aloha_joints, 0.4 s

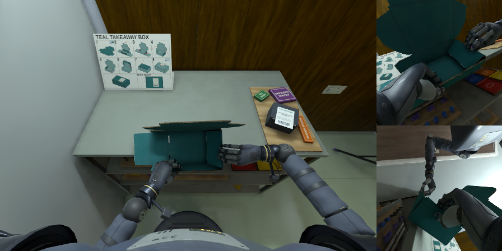R joints -2 39 -16 94 -55 72 38, 392 -145 863, 45 75 -49, -54 66 52, 13, tips 14 41 122, 20 69 126, 3 68 126, -13 66 121, -27 63 109. L joints -31 16 -23 116 20 -6 1, 351 41 812, 45 -49 -74, -80 16 -58, 0, tips 15 -40 124, 21 -52 125, 4 -51 125, -12 -49 121, -27 -49 109. Torso joints 737. Base. Head 0 54. Camera 116 -1 1439, 59 0 -81, 0 -100 0
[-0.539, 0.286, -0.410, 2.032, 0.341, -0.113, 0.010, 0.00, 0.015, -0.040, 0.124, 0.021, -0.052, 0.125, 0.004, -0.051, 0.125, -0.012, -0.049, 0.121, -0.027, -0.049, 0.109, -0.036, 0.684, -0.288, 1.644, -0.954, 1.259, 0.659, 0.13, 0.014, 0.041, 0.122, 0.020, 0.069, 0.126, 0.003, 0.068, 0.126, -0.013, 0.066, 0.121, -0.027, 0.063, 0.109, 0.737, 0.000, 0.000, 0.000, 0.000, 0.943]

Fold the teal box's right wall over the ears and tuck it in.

[-0.523, 0.282, -0.408, 2.023, 0.345, -0.130, 0.014, 0.00, 0.018, -0.079, 0.101, 0.019, -0.031, 0.114, 0.004, -0.044, 0.121, -0.012, -0.045, 0.120, -0.027, -0.048, 0.108, -0.119, 0.754, -0.308, 1.850, -1.156, 0.943, 0.842, 0.00, 0.017, 0.055, 0.115, 0.021, 0.050, 0.121, 0.004, 0.057, 0.123, -0.012, 0.063, 0.122, -0.027, 0.062, 0.109, 0.736, 0.000, 0.000, 0.000, 0.000, 0.943]
